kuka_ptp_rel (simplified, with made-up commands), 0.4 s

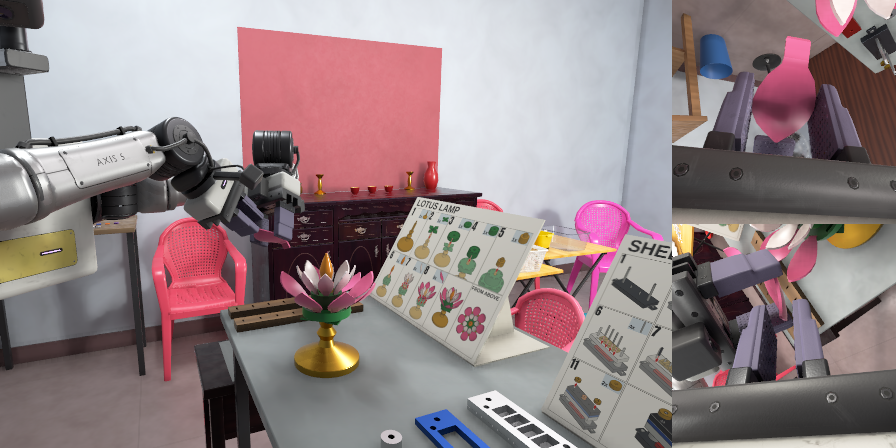R joints 95 12 -80 105 76 -58 -84, 463 160 1058, 26 68 -69, 16 -73 -66, 17. L joints 87 60 -70 120 98 -75 -37, 474 208 1028, 24 -46 -86, 95 -6 30, 45. Torso joints 224. Base. Camera 896 -409 1178, -42 89 -17, 90 43 0

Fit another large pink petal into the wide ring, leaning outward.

R: PTP_REL {A1 0.45, A2 -1.80, A3 -0.89, A4 -1.78, A5 0.08, A6 -1.10, A7 0.14}
L: PTP_REL {A1 0.01, A2 0.04, A3 0.01, A4 -0.03, A5 0.03, A6 -0.03, A7 -0.07}
L: GRIP(34.9)
